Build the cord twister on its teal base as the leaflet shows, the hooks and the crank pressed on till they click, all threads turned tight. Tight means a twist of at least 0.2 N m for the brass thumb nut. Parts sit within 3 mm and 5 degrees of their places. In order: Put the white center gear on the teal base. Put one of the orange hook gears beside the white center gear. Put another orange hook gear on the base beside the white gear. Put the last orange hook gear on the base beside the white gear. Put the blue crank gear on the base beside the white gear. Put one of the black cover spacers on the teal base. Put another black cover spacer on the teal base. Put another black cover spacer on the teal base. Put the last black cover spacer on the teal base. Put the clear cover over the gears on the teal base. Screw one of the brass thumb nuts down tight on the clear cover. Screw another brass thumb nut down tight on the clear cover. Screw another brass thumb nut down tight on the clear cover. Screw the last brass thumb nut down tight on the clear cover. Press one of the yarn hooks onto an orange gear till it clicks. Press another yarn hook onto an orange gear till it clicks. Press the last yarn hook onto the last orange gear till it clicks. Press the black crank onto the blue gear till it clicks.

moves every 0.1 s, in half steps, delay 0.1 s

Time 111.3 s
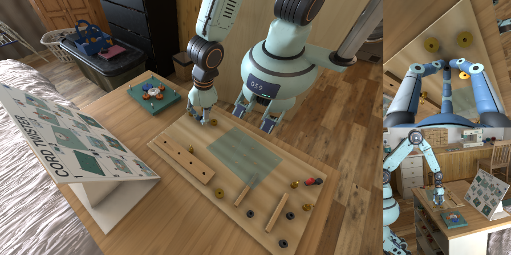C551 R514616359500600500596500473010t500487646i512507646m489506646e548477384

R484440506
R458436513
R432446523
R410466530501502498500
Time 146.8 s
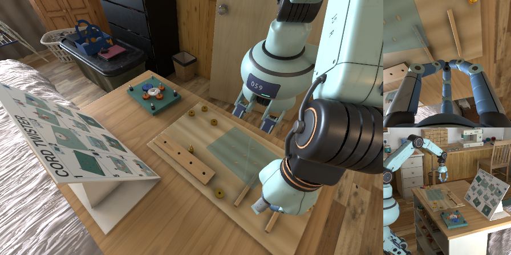C551 R545601281500600499497499400010t500487646i511506646m488506646e569495351

R439500606502500501500
R439500604
R439500606
R439500606
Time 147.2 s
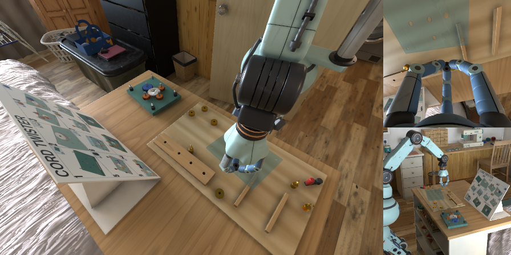C551 R529601307500600499497499400010t500487646i511506646m488506646e561482366

R439500604
R439500604
R439500604
R439500606502502501500
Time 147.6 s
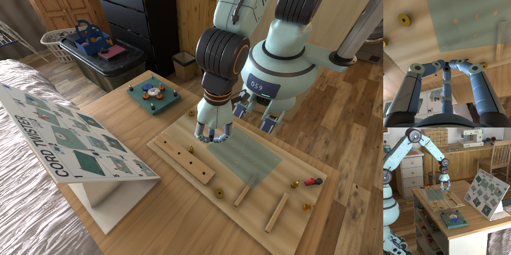C551 R515601330500600499497499400010t500487646i511506646m488506646e556476377

R439500606
R439500606
R439500604
R439500604
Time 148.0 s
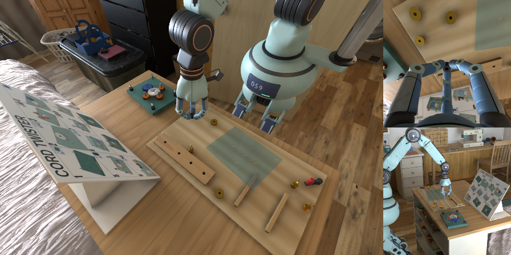C551 R502601353500600499496499400010t500487646i511506646m488506646e550474387

R439500606
R439500606
R439500604
R439500606
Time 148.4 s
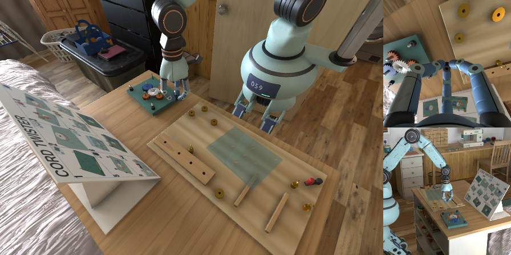C551 R490601373500600499496499400010t500487646i511506646m488506646e545474394

R439500606
R439500606
R439500606
R439500604
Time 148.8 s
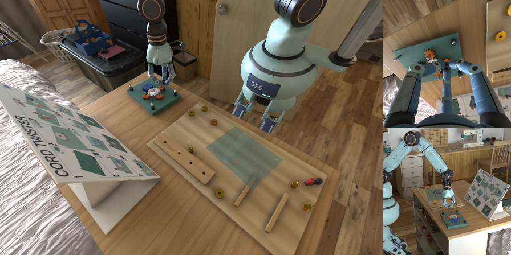C551 R476601397500600499496499400010t500487646i511506646m488506646e538476404

R443502597
R445506591504502502500i489494494
R454510578
R465516559
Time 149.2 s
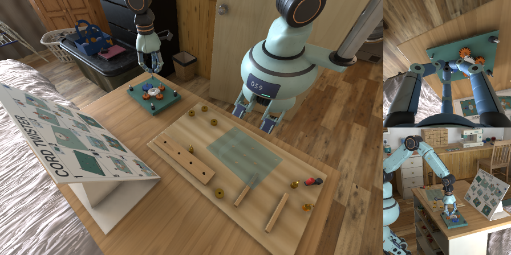C551 R464602417500600500495500400010t500487646i511506646m488506646e530481414

R481520535
R490522515
R496514505
hold
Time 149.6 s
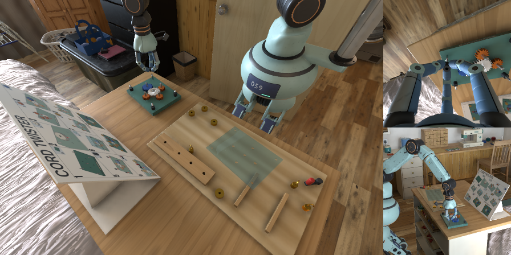C551 R460606424500600500495500400010t500487646i511506646m488506646e525486418

hold
R501500498
R503504499
R503508499
R501510498
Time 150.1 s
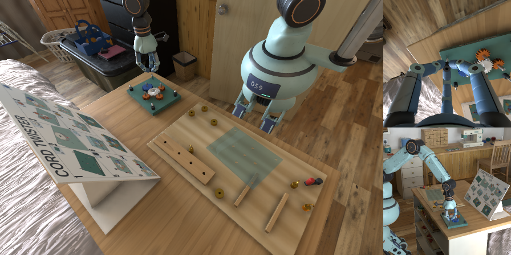C551 R460607424500600500495500400010t500487646i511506646m488506646e525486418

R501510498
R500510500
R500510500
R500510500
